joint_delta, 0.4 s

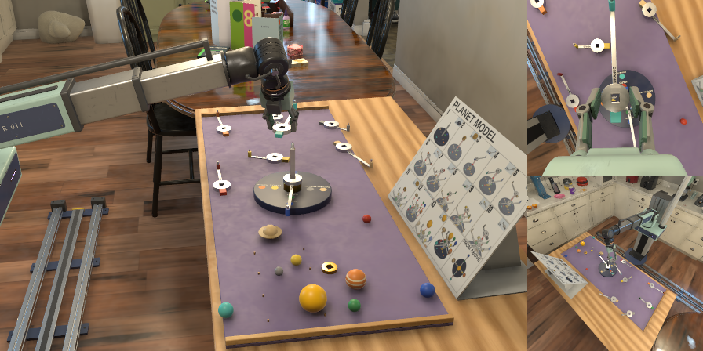R joints 2 101 131 164 26 -90 -67, 832 71 192, 18 44 -88, 92 -38 0, 47. Torso joints 612. Camera 594 -1371 819, 12 88 -47, 99 -14 -2

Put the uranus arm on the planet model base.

R531494518517516455397490
